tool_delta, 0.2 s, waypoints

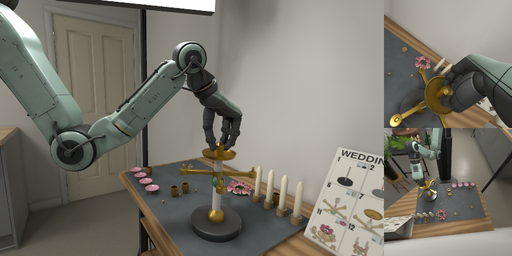R 84 150 575, 0 100 0, 85 0 53, 21, tips 19 37 148, 30 76 149, 7 77 149, -13 49 71. Base. Camera 1277, 0 18 98, 100 -3 0

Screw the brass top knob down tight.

R501501500500500536485t503526491i498489497m500487495r500501498 B500500500
